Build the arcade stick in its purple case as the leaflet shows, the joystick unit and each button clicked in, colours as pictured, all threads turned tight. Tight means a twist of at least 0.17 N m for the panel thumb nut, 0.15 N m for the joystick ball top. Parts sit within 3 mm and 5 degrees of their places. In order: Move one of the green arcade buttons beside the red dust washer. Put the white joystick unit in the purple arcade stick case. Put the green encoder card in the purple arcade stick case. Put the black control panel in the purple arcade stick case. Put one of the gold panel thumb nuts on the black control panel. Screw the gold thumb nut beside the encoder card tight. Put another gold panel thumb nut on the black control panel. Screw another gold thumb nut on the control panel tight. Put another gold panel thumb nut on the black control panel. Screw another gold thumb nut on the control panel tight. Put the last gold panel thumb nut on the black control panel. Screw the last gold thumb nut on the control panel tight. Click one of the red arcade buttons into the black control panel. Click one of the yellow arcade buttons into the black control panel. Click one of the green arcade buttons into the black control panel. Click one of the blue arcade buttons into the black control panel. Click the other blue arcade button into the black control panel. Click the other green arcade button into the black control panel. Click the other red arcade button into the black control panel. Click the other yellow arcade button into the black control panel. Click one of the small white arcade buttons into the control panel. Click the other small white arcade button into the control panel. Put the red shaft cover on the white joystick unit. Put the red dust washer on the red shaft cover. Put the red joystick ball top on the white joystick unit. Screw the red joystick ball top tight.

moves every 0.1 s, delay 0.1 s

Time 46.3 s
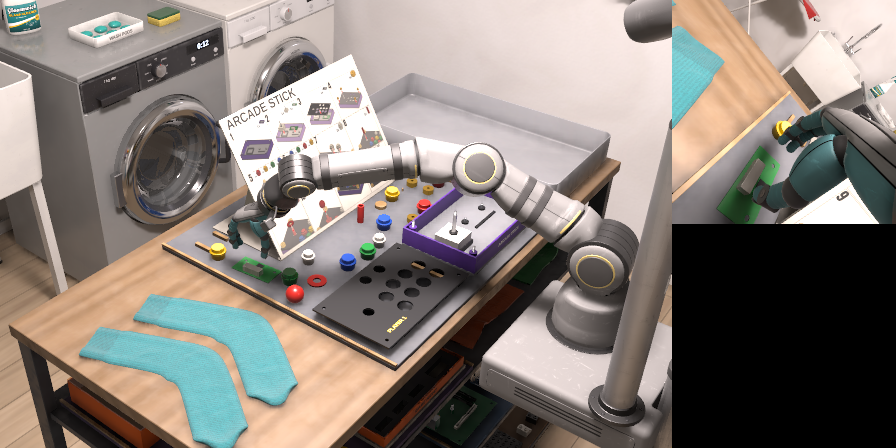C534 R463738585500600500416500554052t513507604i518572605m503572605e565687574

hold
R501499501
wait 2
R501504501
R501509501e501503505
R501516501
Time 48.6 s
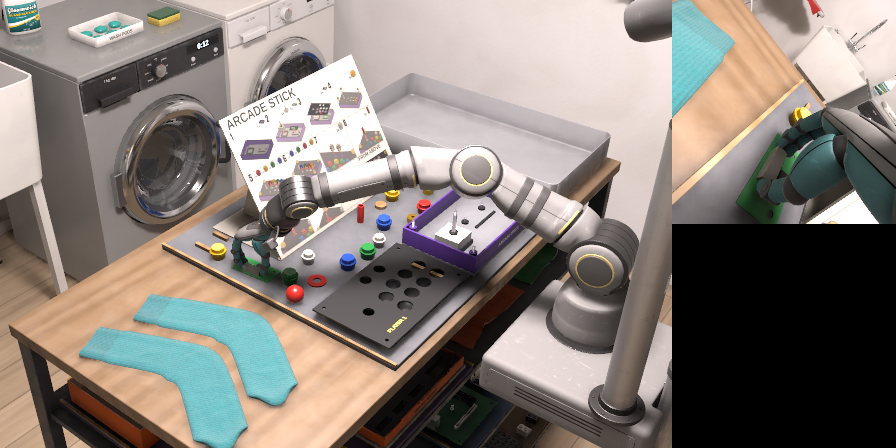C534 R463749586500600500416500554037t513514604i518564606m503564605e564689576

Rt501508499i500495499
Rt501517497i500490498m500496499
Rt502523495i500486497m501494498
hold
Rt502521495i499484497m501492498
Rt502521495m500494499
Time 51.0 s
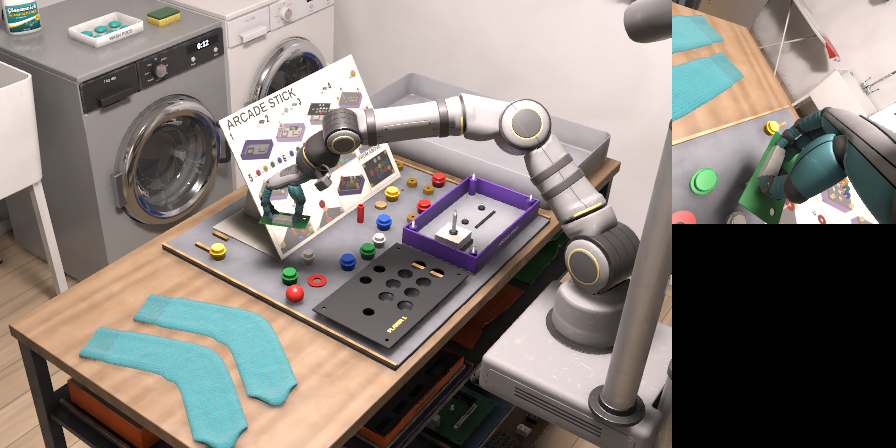C534 R485718588500600501402500521031t513518604i518564605m503559605e592668587

R564487517499482499500
R564490518499482499500e561498519
R563492520499481499500
R563494522499481499500
R563496524499482499500
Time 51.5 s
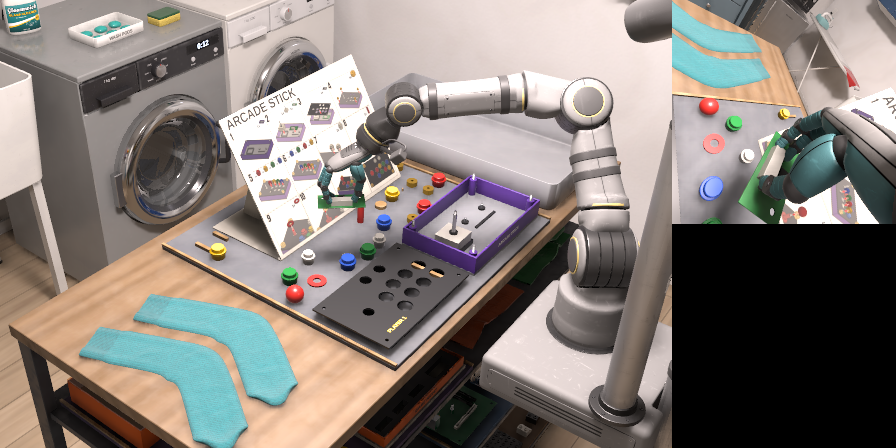C534 R512713595500600501400500494031t513518604i518564605m503559605e619666594

R563498525500482499500
R562499526500482500500
R561501527500482499500
R561503528499482499500e540534512
R560504530499482499500
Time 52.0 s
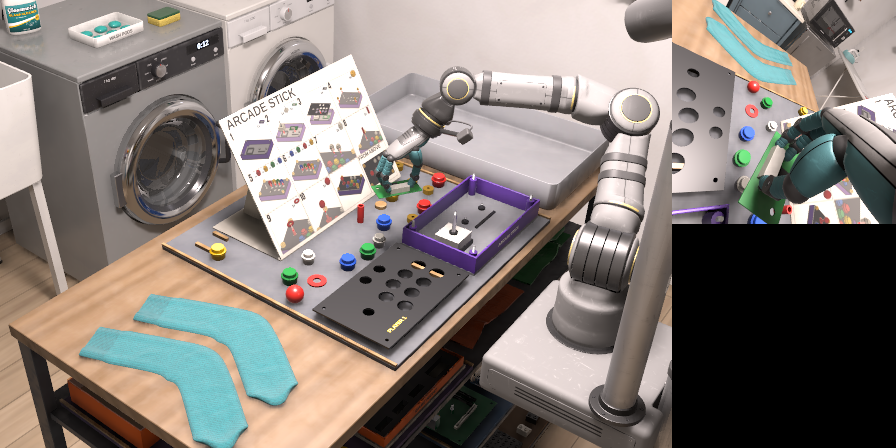C534 R540713606500600502406501467031t513518604i518564605m503559605e640677600

R559507532499481499500
R558509533500481499500
R556513534500482499500
R554517534500482499500
R550525534499482499500
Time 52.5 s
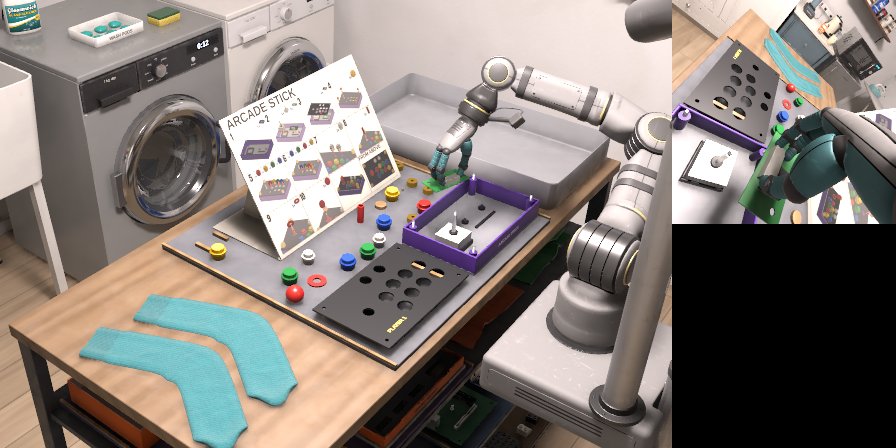C534 R565716620500600502419501442031t513518604i518564605m503559605e652690602

R544533533500482499500
R534545527500482499500e503528509
R523552520500483499500e501530509
R512552511
R504544505500495499500
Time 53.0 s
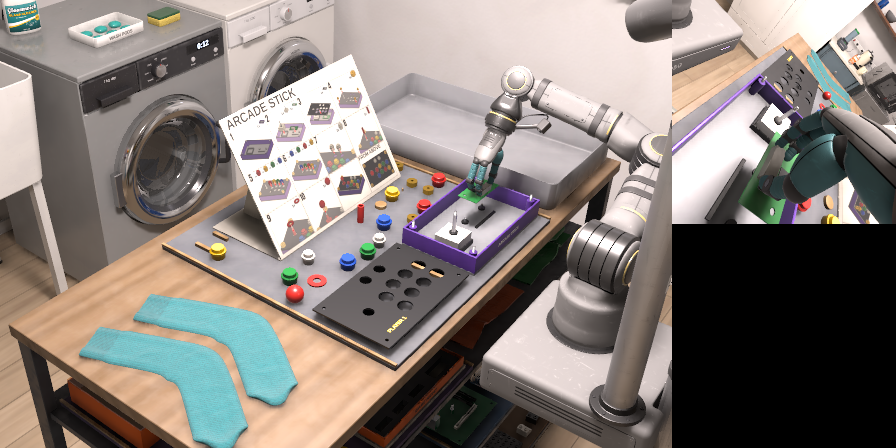C534 R582736632500600501438501421031t513518604i518564605m503559605e654702605

R501528501
hold
hold
hold
hold
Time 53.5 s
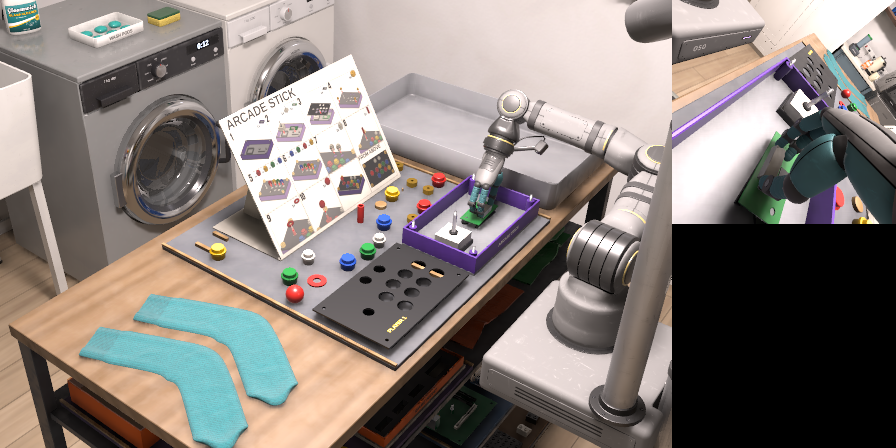C534 R582743633500600501439501421031t513518604i518564605m503559605e655705605

hold
R499499500
R498500500
hold
R499500500
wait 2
R500501501500501500500
R499502502500503499500
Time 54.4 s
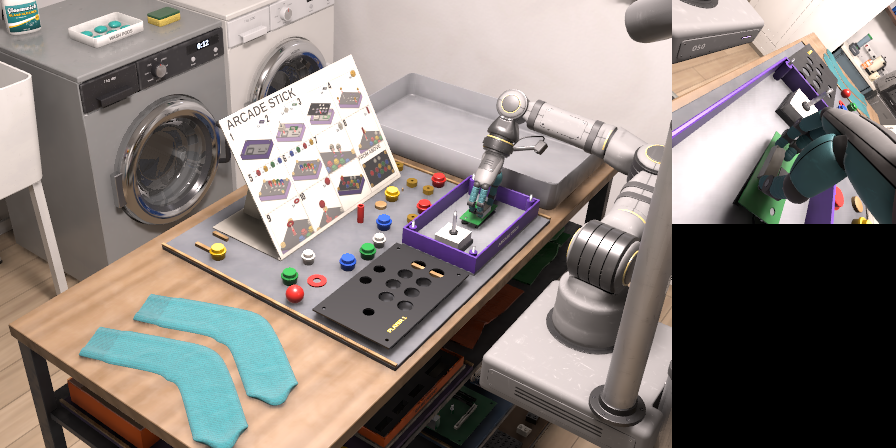C534 R582743633500600502438501421031t513518604i518564605m503559605e655705605

R499503503500505499500
R499503503500505499500
R500503502
R500504501
R500507501
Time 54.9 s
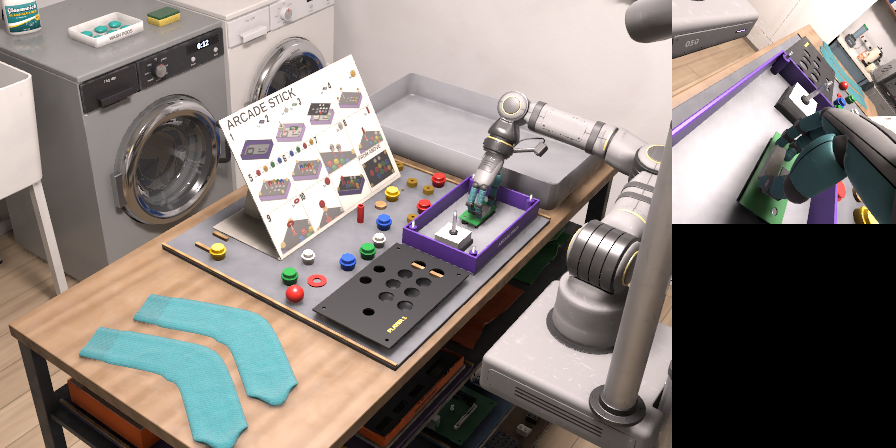C534 R582745633501600501434502425031t513518604i518564605m503558605e655705605

R499508501
R499507500
hold
Rt504520495i498481496m501500501
R499504501
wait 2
R499501501
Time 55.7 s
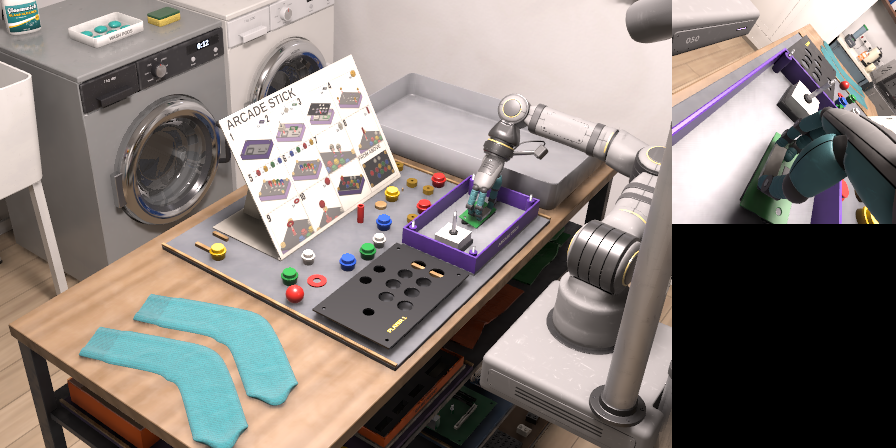C534 R582746633501600501434502424031t514517604i518564606m503558604e656705605

R500498501
R500497501
hold
hold
R499501501
R498501501t502520495i499481495
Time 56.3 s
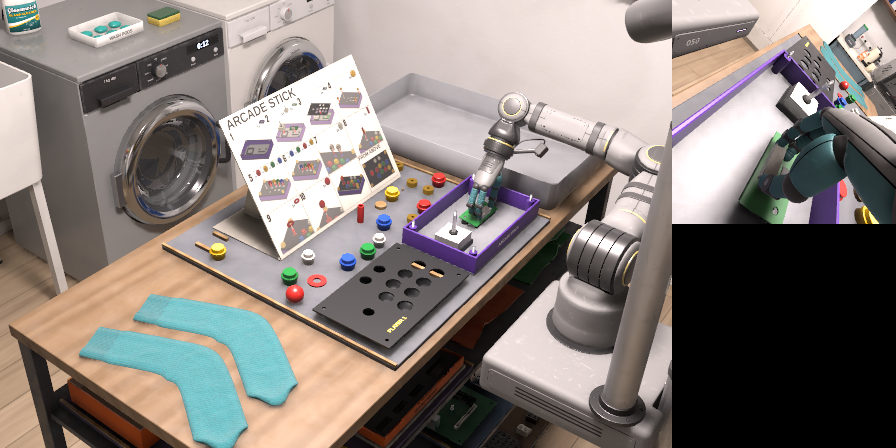C534 R582745633501600501434502425031t514518604i518564606m503558605e655705605

hold
R498501500
R499501499
hold
R500501500
